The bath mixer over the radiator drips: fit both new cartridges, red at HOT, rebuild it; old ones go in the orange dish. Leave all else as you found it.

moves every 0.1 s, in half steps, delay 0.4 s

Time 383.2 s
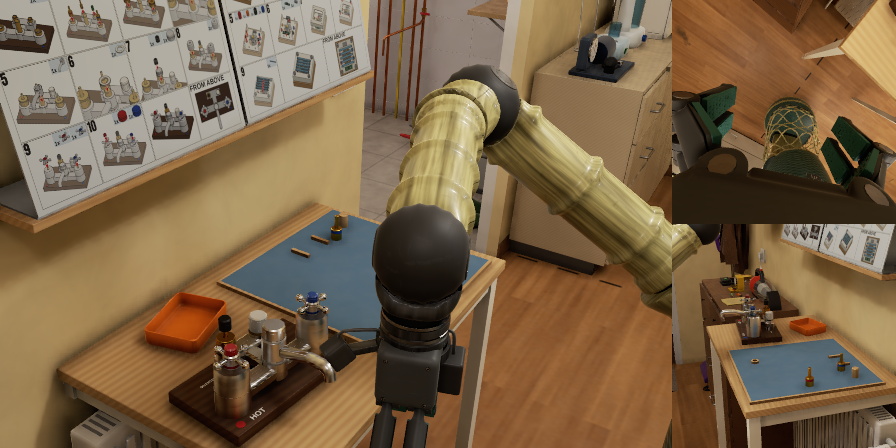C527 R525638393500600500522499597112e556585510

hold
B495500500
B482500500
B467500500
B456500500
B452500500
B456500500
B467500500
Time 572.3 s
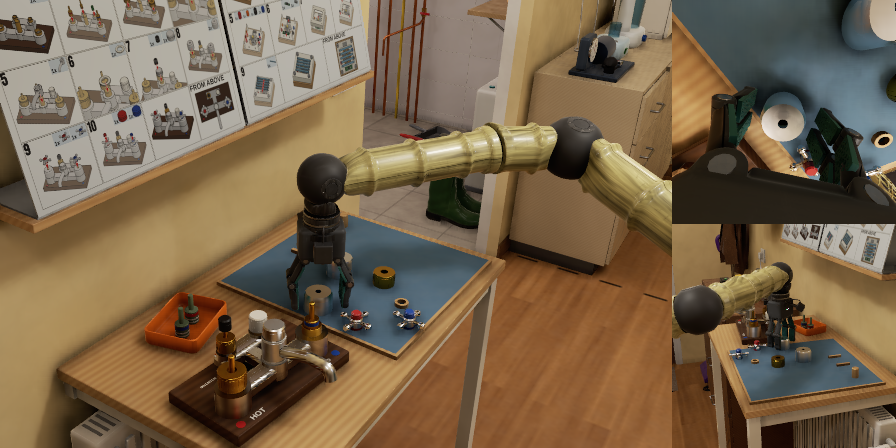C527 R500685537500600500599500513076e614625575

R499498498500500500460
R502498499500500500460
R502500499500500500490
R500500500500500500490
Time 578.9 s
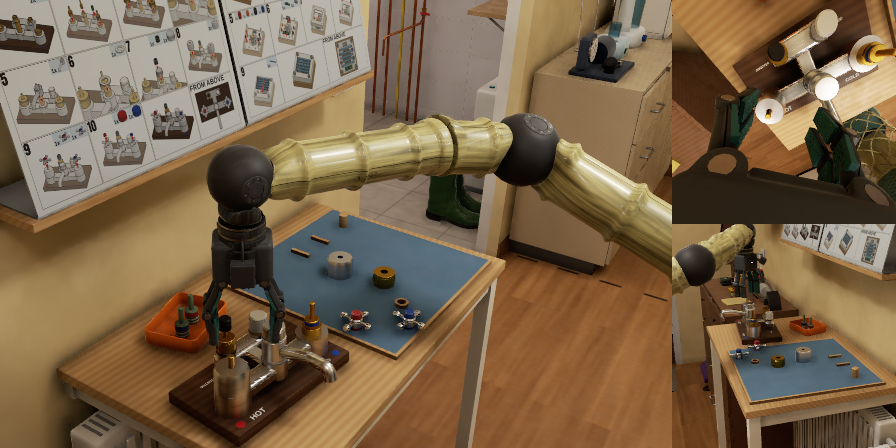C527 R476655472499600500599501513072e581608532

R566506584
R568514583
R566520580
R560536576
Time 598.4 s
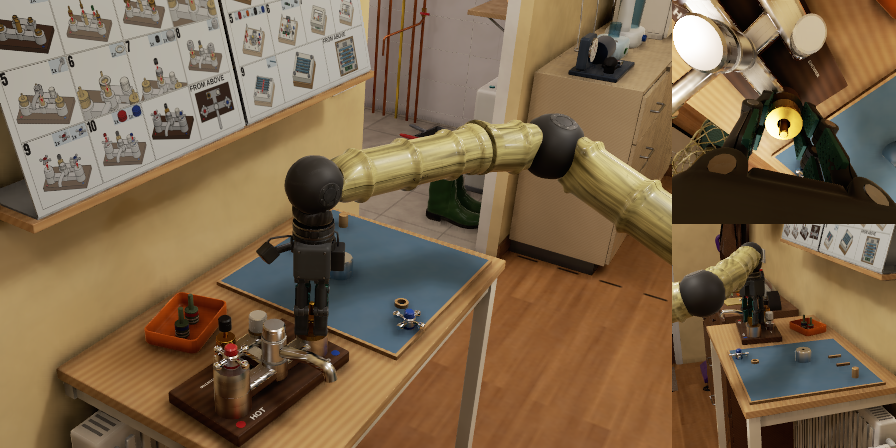C527 R498672501500600500507500600038e601620563

R499500498500604500500
R500500500500604500500
R500500500500604500500
R499500498500604500500e501484493
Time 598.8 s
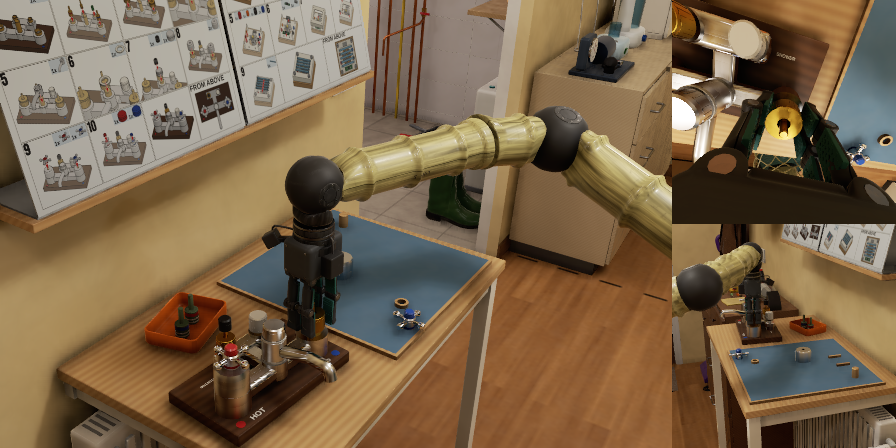C527 R498672501500600500570500571038e602616562

R499500498500604500500
R499500498500604500500
R499500498500602500500
R499500498498602501500
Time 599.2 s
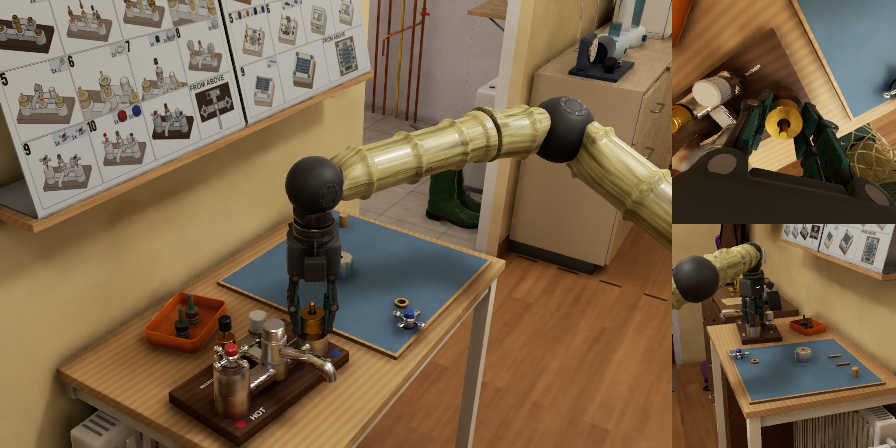C527 R498672501500600500600500500038e603611560

R499500498498604501500
R499500498498604501500
R499500498498604501500
R499500498498604501500
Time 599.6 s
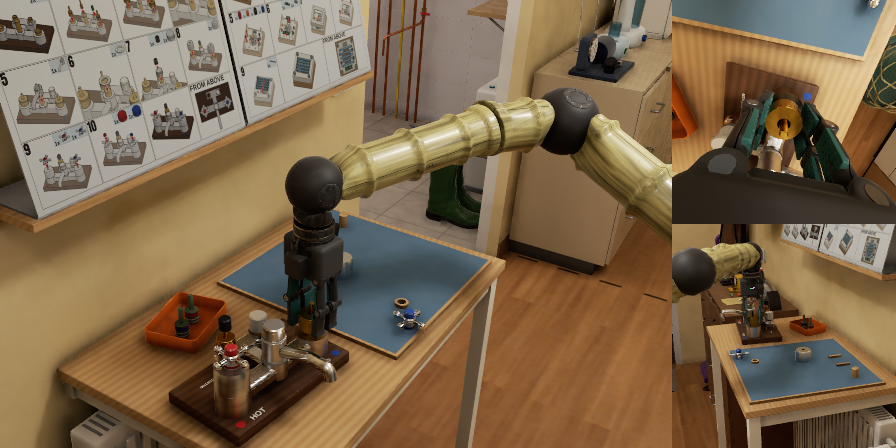C527 R498672501500600500571500429038e603607558

R499500498498604501500
R499500498498604501500
R499500498498604501500
R499500498498604501500
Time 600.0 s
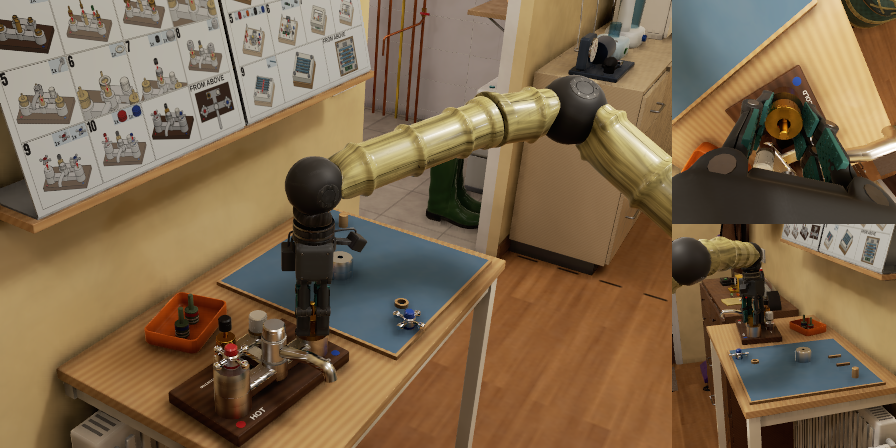C527 R498672501500600500499500400038e604600555

R499500498498604501500
R499500498498604501500
R499500498501604502500
R499500498501602502500
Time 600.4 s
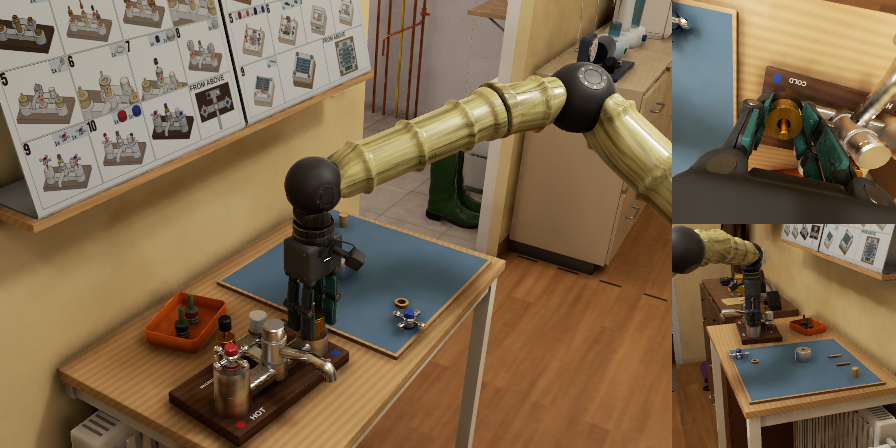C527 R498672501501600500428501430038e605594551

R499500498501604502500
R499500498501598502500
R499500498501560502500
hold
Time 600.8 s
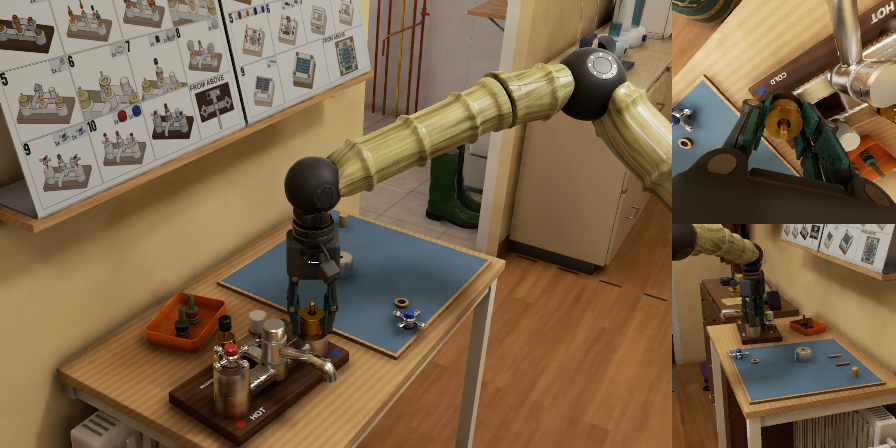C527 R498672501501600500400501502038e606586545

R499500498501502502500
hold
R499500498501496502512
R499500498501476502500
